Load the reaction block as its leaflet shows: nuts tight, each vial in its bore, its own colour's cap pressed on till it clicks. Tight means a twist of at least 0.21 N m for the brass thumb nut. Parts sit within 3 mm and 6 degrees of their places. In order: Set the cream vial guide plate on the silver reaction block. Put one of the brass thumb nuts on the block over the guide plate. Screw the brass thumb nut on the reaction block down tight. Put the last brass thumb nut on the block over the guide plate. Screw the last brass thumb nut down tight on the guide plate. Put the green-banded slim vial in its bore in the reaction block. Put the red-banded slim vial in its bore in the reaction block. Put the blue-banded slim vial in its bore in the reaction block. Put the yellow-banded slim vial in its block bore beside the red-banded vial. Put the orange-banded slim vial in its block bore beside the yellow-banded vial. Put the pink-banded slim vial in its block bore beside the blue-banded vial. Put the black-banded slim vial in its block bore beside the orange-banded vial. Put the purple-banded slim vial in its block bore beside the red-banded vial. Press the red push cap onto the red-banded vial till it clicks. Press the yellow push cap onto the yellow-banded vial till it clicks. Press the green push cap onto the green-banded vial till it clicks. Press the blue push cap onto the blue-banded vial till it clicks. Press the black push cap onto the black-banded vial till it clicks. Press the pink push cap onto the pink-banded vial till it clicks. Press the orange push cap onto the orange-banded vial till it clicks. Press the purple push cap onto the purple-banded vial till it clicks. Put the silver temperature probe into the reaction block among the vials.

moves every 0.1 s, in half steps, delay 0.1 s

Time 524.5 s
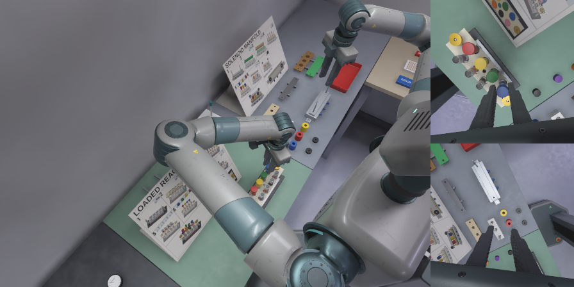C558 R600696437500600500531500405036e681652437 L545744370500600500460500592024e469652341

L501524496
hold
L500508497
L499496496
L499484496
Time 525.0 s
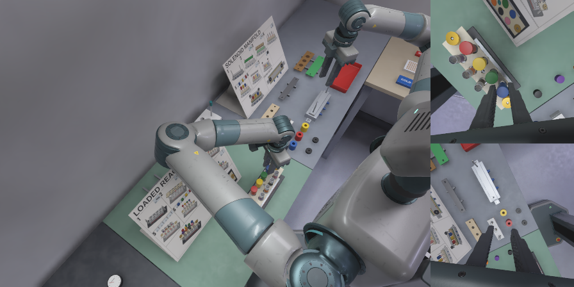C558 R600696437500600500531500405036e681652437 L545746370500600501460499592024e469654341

L499482496
L500482497
hold
hold
hold
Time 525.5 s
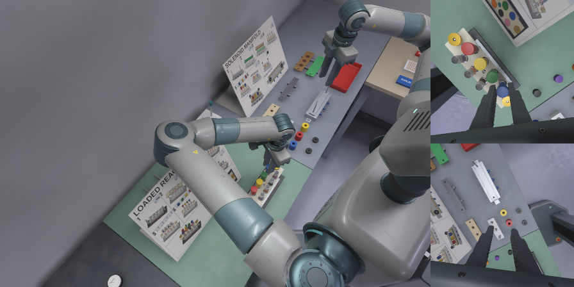C558 R600696437500600500531500405036e681652437 L545743370500600500460500592024e469652341

hold
L500506497
L500514497
L500514497
L500508497500500500515
L500502497500500500505
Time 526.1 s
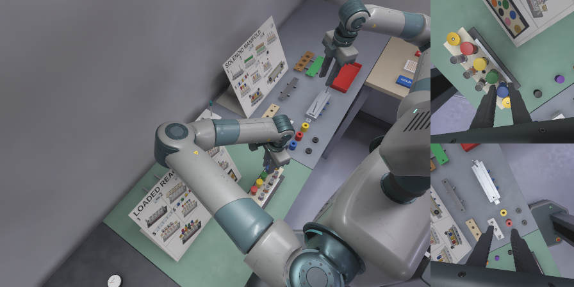C558 R600696437500600500531500405036e681652437 L545745370500600500460500592040e469654341

L500496500
L502476507500502500500
L505456521500506500505
L512456556500514500500
L520470592500522500505e546480536
